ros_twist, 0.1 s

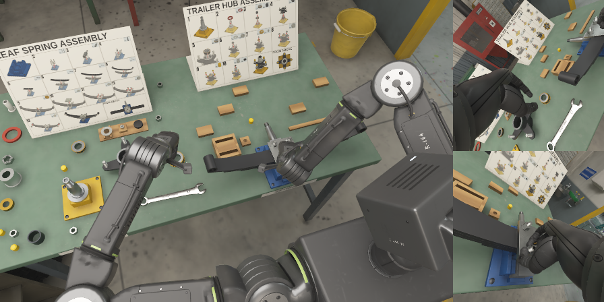R 424 -7 94, 7 -4 -100, 90 -42 8, 1, tips 20 30 90, 15 49 92, 6 38 53, -9 37 46, -18 35 43. L 454 310 232, 0 0 -100, -91 42 0, 6, tips 12 -26 104, 13 -52 105, 5 -36 63, -8 -34 56, -18 -33 50. Base. Camera 38 318 988, 45 -17 -88, -30 -95 3

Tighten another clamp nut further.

right_twist: {linear: {x: -0.006, y: -0.004, z: 0.005}, angular: {x: -0.05, y: -0.08, z: 0.03}}
right_gripper: {position: 0.003}
right_thumb: {thumb_x: 0.000, thumb_y: 0.000, thumb_z: 0.000}
right_index: {index_x: -0.003, index_y: 0.010, index_z: 0.000}
right_middle: {middle_x: 0.000, middle_y: 0.000, middle_z: 0.000}
right_ring: {ring_x: 0.000, ring_y: 0.000, ring_z: 0.000}
right_little: {little_x: 0.000, little_y: 0.000, little_z: 0.000}
left_twist: {linear: {x: 0.000, y: 0.000, z: 0.000}, angular: {x: 0.00, y: 0.00, z: 0.00}}
left_gripper: {position: 0.006}
left_thumb: {thumb_x: 0.000, thumb_y: 0.000, thumb_z: 0.000}
left_index: {index_x: 0.000, index_y: 0.000, index_z: 0.000}
left_middle: {middle_x: 0.000, middle_y: 0.000, middle_z: 0.000}
left_ring: {ring_x: 0.000, ring_y: 0.000, ring_z: 0.000}
left_little: {little_x: 0.000, little_y: 0.000, little_z: 0.000}
cmd_vel: {linear: {x: 0.000, y: 0.000}, angular: {z: 0.00}}
